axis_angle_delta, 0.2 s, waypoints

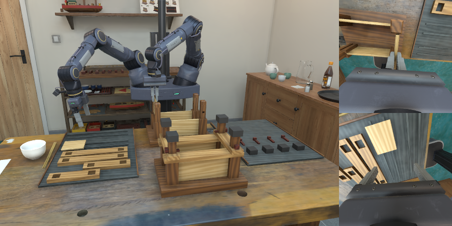R 538 -464 151, -10 17 -98, -98 15 13, 103. L 486 -119 214, 0 0 -100, 0 -100 0, 7. Base. Camera 1673 -254 562, -93 17 -34, 18 98 0

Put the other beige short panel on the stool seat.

right position: 1.6 -2.3 -4.0; rotation: -0.62 -0.47 0.63 11.2
left position: 0.0 0.0 0.1; gripper: 0.0
base: 0.0 0.0 0.0
